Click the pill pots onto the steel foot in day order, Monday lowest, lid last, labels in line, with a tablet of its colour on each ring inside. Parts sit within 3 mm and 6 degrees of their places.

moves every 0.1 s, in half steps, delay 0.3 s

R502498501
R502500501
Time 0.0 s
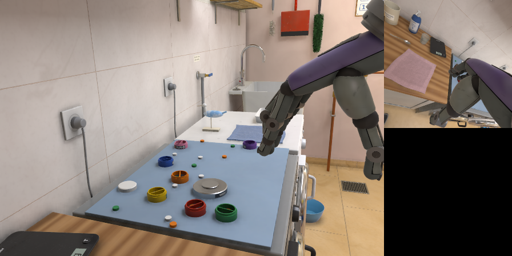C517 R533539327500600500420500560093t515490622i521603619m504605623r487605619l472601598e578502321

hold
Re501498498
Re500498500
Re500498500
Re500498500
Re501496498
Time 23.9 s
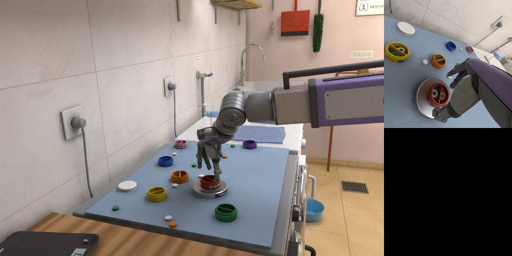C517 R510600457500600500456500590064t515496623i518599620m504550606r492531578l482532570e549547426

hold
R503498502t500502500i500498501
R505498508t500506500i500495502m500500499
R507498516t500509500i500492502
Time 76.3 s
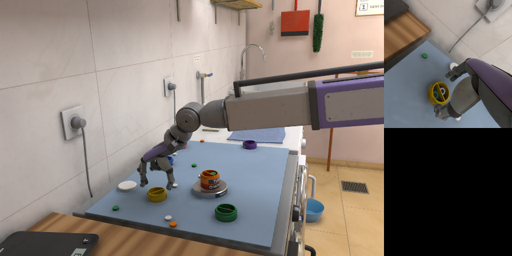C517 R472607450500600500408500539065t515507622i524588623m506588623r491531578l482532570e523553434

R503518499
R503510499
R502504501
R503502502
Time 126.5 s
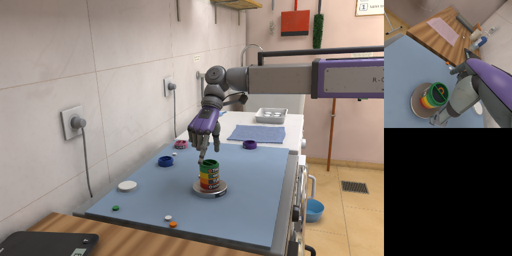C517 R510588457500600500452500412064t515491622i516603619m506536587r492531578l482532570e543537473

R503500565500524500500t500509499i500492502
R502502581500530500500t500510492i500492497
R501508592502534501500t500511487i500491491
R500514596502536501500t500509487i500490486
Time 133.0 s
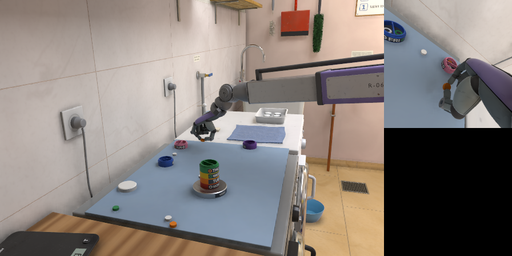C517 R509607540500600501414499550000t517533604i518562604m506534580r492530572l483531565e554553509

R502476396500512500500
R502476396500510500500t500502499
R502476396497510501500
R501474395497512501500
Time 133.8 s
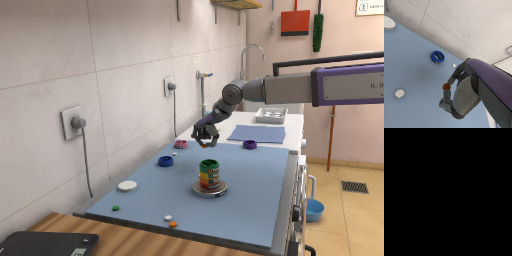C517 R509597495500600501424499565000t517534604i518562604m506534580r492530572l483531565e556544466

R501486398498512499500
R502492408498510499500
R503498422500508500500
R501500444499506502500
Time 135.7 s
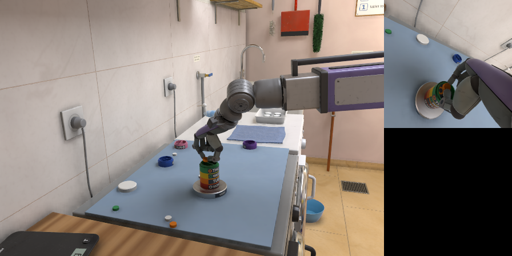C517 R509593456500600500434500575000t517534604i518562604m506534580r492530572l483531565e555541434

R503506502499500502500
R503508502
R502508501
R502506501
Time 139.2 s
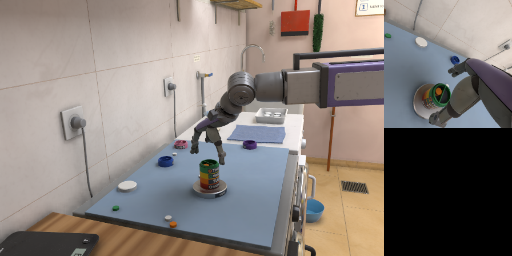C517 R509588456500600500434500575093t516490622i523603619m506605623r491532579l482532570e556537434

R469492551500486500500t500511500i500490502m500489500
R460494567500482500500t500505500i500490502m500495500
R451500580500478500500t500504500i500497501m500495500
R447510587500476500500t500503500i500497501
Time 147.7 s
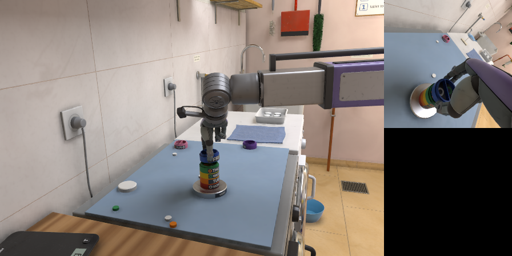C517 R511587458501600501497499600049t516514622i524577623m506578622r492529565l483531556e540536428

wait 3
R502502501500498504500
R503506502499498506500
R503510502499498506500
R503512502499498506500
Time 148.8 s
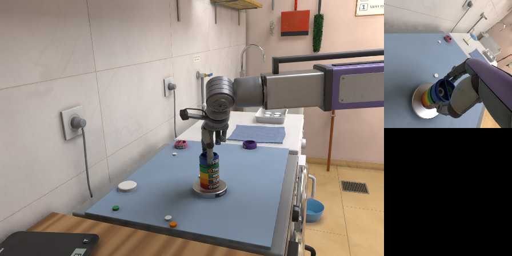C517 R511590458496600500495500600049t516514622i524577623m506578622r492529565l483531556e543539428

hold
R502504501t502535490i498481497m500483496l501500501
R502506501t503542484i497476495m499479494
R503510499t504544483i497474494m499477493
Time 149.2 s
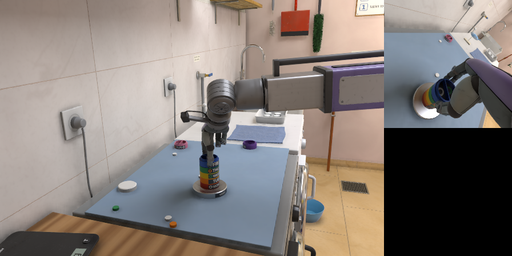C517 R510591458496600500495500600048t515514622i524577623m506578623r492529565l483531556e543539428

R502514501r500500498
R503516502500500500500m500476493
R503520502
R503524502t504544482i497476495
R501528503
R501530503
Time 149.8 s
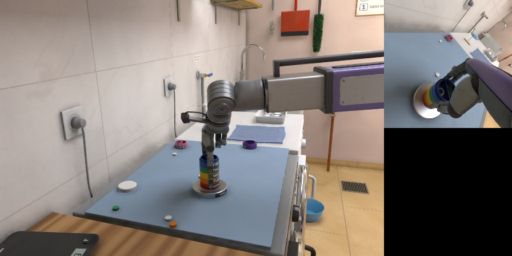C517 R511591458495600500495500600048t516515622i524577623m506578623r492529564l483531556e543540428

R501530503
hold
hold
R501512503
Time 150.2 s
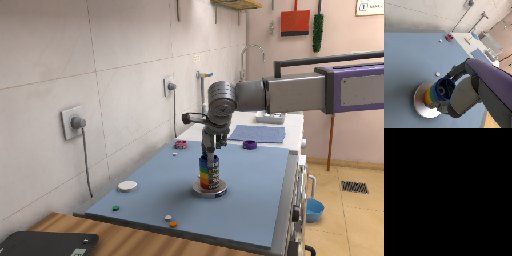C517 R511593458496600500495500600048t515515622i525578623m506578623r492529564l483531556e543542428

R501508503
R501502503
R502496504
R502492504
R502490504
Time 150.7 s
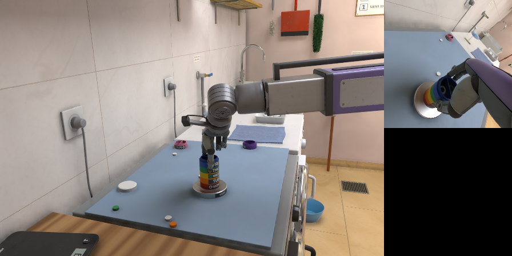C517 R511593457496600500495500600048t515515622i525578623m506578623r492529564l483531556e543541428

hold
hold
R502498501
hold
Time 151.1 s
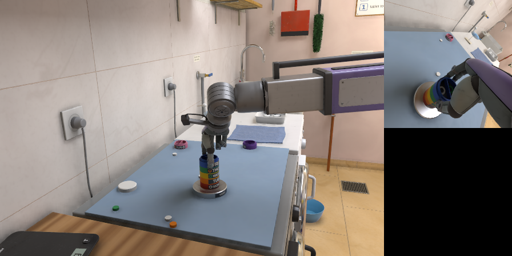C517 R511593458496600499495500600048t515515623i525578623m506578623r492529564l483531556e543541428

hold
R503496502
R502498501
hold
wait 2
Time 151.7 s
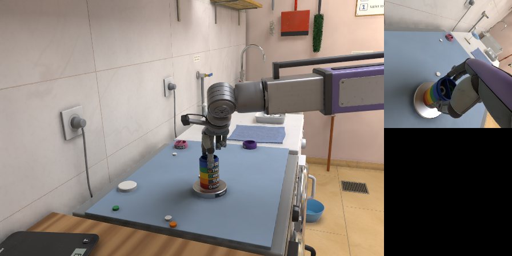C517 R511593458496600500495500600048t515515622i525578623m506578623r492529564l483531556e543541428

Rt505543483i497476495m500477492
Rt502522495i498488499m500489497r500500499
Rt500499500i499500500m501500500r500500501l501500500
Ri500501500m500501500r499500500l500500499
Rr500500499l499500500
Rt500500499i500501500m500501500r500500499l500500501
Ri500501500m500501500l500500501
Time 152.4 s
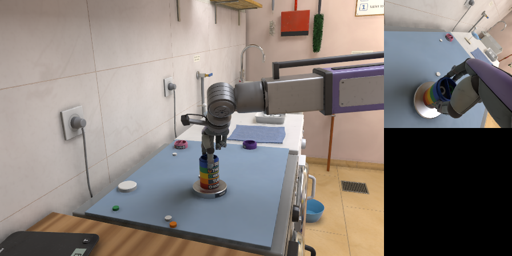C517 R510593458496600500495500600052t515512623i525579623m506580623r492529565l483531556e543541428

Rt500496500i499505500m500505500r500500501l501500502
Rt500493500i499508500m501508500r500500503l500500507
Rt500495500i499507500r499502509l500500505
Rt500499500i499503500m501503500l500501509
R502492501t500502500i499499500m500499500r500501505l500500504
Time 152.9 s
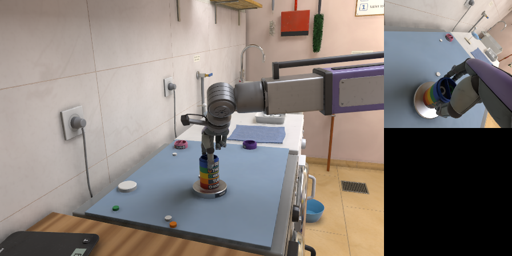C517 R510593458496600500495500600058t515510622i525583623m505583623r492529565l483531557e543541428

R503480502501500498500r500501503l500501504
R503470502499500497500t500502500r500501503l500500502
R502464501500500496500l500501505
R502466501500500496500r500500502
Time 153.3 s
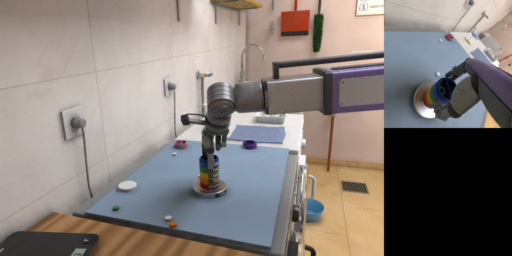C517 R510592458496600500495500600065t515507622i524587623m506587623r492530574l483531565e543539428

R502474501
R502484501499500497500l500501502
R502492501
hold
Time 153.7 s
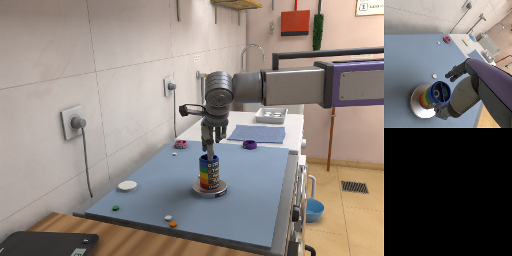C517 R511585458499600500495500600063t515509622i524586623m506587623r492531578l482532569e541534428

Rl500500501
Rm500500499
Rt500499500i500501500m500499499
Rt500495500i498506499m499487497
Rt500488500i495512497m499467487
Rt500484500i494514496m500457473
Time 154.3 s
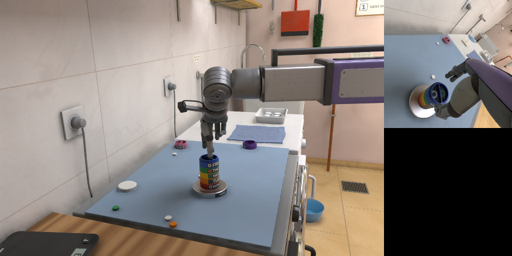C517 R511584458500600500495500600063t515509622i524587623m506586623r492531578l482532570e541533428

Rt500486500i494511497m501468471
Rm501485483
Rm501494492
Rm500496493
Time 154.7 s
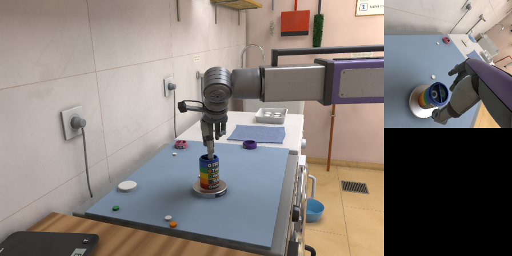C517 R511584458500600500495500600064t515493623i517601619m505543599r492531578l482532570e541533428

Rm500497494
R498500499t500504500i500497501
R492502498500498500500t500508500i500494502
R483506494500494500500t500510500i500491503
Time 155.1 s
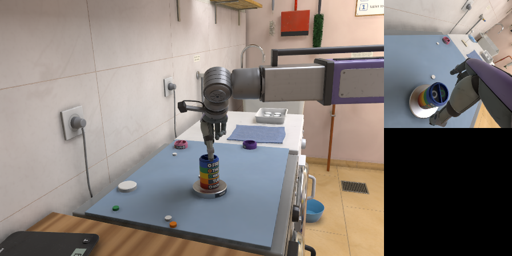C517 R511584458500600500495500600065t515490622i516603619m506537588r492531578l482532570e541533428

R470512491500490500500t500510499i499490502
R459518487499486502500t500508497i499490497
R452520483499484502500t500510490i500490491
R450522482500484500500t500510487i501490486
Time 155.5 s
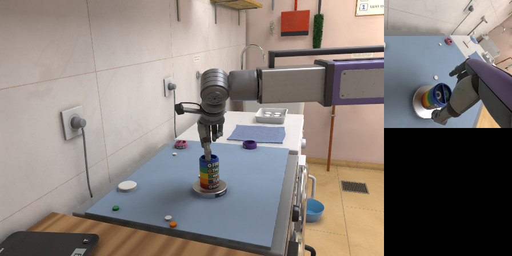C517 R506586457500600500491500600050t515500622i515594621m506536587r492531578l482532570e538535427

R448522482500482500500t501509488i502490487
R447522484499482502500t501509492i501490492
R448522482501482503500t501509495i501490497
R448522482501484503500t501510496
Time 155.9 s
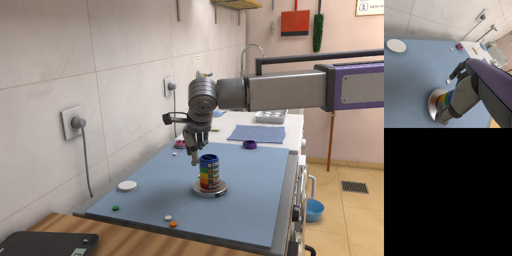C517 R495591453501600500479500598030t515513610i516580608m506536587r492531578l482532570e530539425

R448522482499484502500t501509498i501495500
R448522482499482502500t501504499i501495500
R449522483500482500500t500503500
R449522483500484500500t500501500
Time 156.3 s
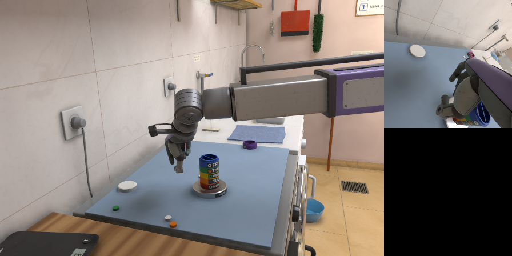C517 R483596449500600500467500594014t517525604i517571606m506536586r492531578l482532570e521544423

R448522482499484502500t500498500i500499499
R448522482499482502500t500501499i500496498m500500499r500500498l501500499
R448522482499482502500t500501500i499500500m500501500r499500500l500500501
R449522481499484502500l500500501
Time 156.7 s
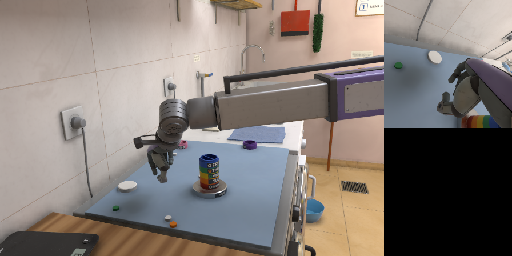C517 R471601445500600500455500590010t517527604i518567605m506536586r492531578l482532570e512548421

R449522481501484503500i500502501m500500501
R448522482502482501500
R449520483500482500500r500500499
R451518484499484502500
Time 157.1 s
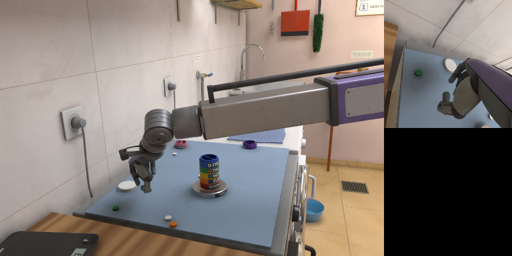C517 R460607441500600500444500583009t517528604i518567605m506536586r491531579l482532571e503553420

R457516486499486502500
R470512489499490502500
R481508493499494502500
R490502497499496502500
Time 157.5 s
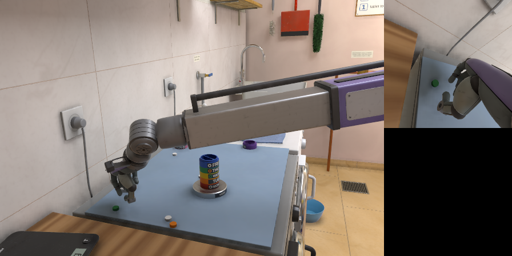C517 R449612437500600500435500576009t517528604i518567605m506536587r491531578l481532571e495557418

hold
R502498501
hold
hold
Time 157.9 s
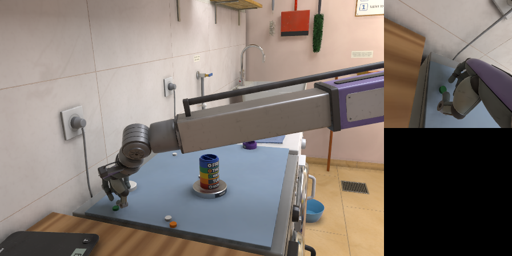C517 R445613436500600499432500573009t517528604i518567605m506536587r491531578l481532571e492559418

R503502499
R504510500501500498500
R503516502
R502520501
R502518501502500501500
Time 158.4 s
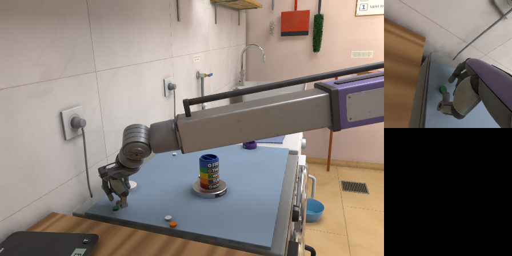C517 R446614436500600499432500573009t517528604i518567605m506536587r491531578l481532571e492560418

R503510499
R503504499
hold
hold
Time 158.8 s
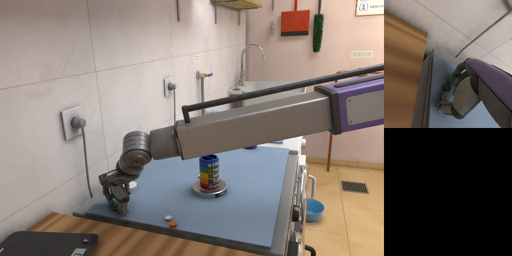C517 R446618436500600501432500573009t517528604i518567605m506536587r491531578l481532571e492563418

Rt500502500i499499501
Rt500505500i500496500
hold
Rt500504500
Ri500496500
hold
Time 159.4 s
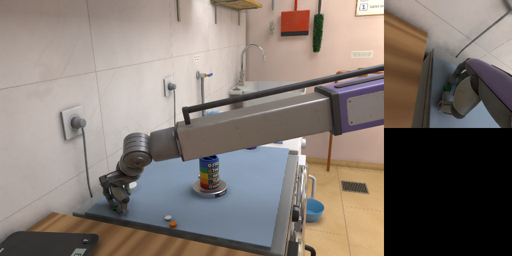C517 R445618436500600501432499573005t517531604i518566605m506536587r491531578l481532571e492563418

Rt500502500i500496500
Rt500498499i500499500
Rt500499499i500499500m500499498r501499497l501500498
R505496499t500500499i500498499m500499496r501499496l501500497
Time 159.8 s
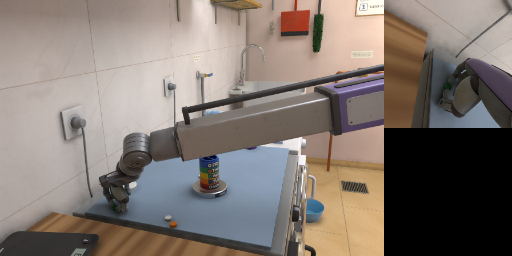C517 R445618436500600501432499574002t517533604i518564604m506536587r491531578l481532571e492563418

R507488500m500499496r500499496l501500497
R516476505m500499496r500499496l501500497
R529464510i500498500m500499497
R548456517t501502500r500500497
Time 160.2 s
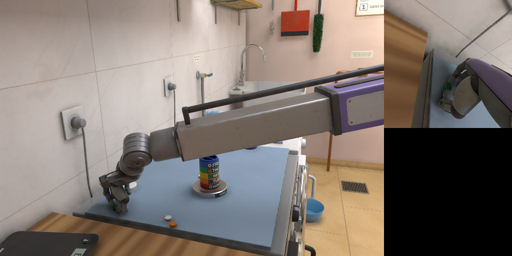C517 R446618436500600501432500573002t517533603i518563604m506535584r492530576l482532568e493563418

R565454523500502500500l501500499
R579454527m500500499r500500498
R587454530500502500500t500502499i500498499
R591454532
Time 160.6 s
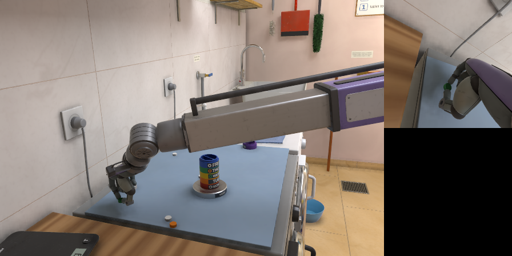C517 R453611439500600501432500574000t517533604i518562604m506534581r492530573l482532565e502556421

R589456531498502499500
R589456531
R590456533501502498500
R590456533
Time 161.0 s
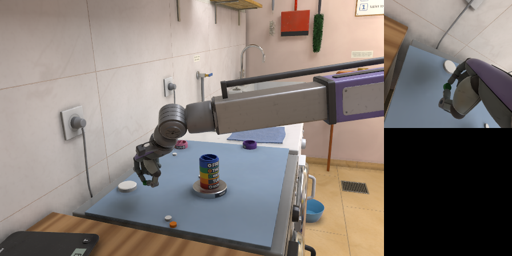C517 R471601445500600500433500574000t518533604i518562604m506534580r492530572l483532565e520547426

R589458531500502500500
R591468532500504500500
R589476531
R583486529
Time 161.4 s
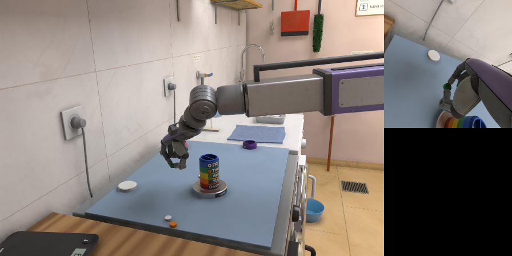C517 R490592452500600500434500575000t518533604i518562604m506534580r492530572l483532565e539539431

R572496525
R551500519501502498500
R530500511
R513500506
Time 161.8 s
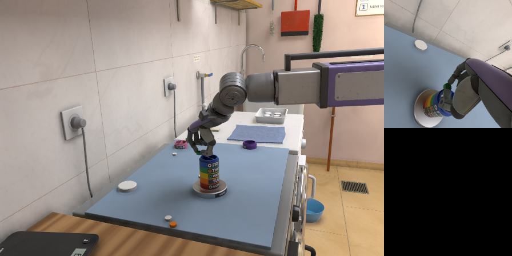C517 R508588458500600500435500576000t518533604i518562604m506534580r492530572l483532565e556537436

hold
R502498501
hold
hold
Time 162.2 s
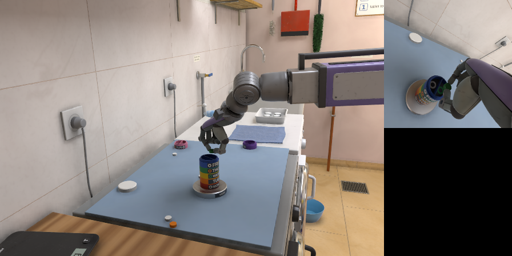C517 R514588460500600501436500577000t518533604i518562604m506534580r492530572l483532565e559537436

R502502501
R502506501497500501500
R500510500
R502510501
R502506501
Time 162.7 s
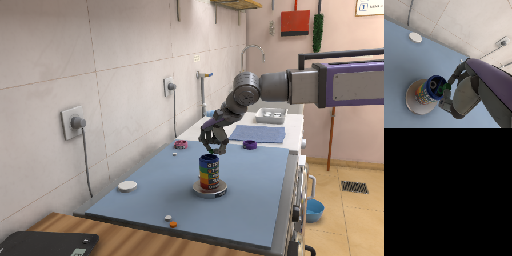C517 R514589460500600500436500577000t518533604i518562604m506534580r492530572l483532565e559538437

R502504501
hold
hold
hold
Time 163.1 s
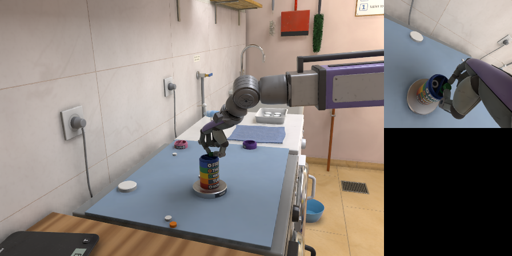C517 R514591460500600500436500577000t518533604i518562604m506534580r492530572l483532565e559539437

Rt500501500i500499500
Rt500499500i500501500r500500501
Rr500500501
Rt500499500i500501500r500500499
Rt500499500i500501500r500500499
Rt500498500i500501500
R503494499m500500501r500500501l500500501
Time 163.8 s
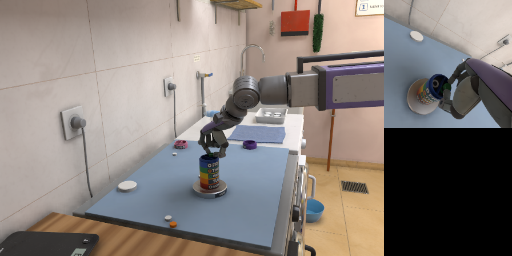C517 R514591460500600500436500577002t517532604i518564605m506534580r492530573l483532565e559539437

R503486499m500501503r500501503l500500502
R502476501m500501505l500500504
R502470501r499501503l500500504
R502470501m500501503r499501502
